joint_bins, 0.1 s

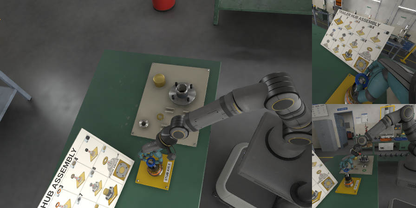R joints -19 22 18 101 19 16 8, 464 352 118, -16 42 -89, 95 32 -2, 19, tips 14 17 91, 14 60 92, 5 37 56. Torso joints 526. Base. Camera 201 484 1059, 35 -33 -88, -84 -52 -14

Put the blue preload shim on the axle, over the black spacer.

129 130 130 129 129 125 126 52 128 128 128 128 128 128 128 128 128 128 128 128 128
